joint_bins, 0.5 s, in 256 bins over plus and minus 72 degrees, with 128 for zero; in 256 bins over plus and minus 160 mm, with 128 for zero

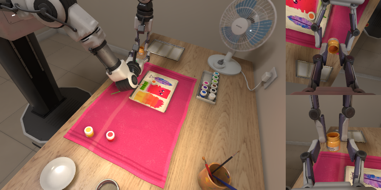R joints 97 -21 62 100 -86 34, 580 158 899, -18 98 0, 98 18 0, 60. L joints 135 -13 95 15 -40 103, 580 160 932, 0 0 -100, -97 -26 0, 24. Torso joints 620. Camera 819 -437 1301, -22 64 -74, 91 41 9

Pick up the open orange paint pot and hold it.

128 128 128 128 128 128 159 128 128 127 128 128 128 0 128
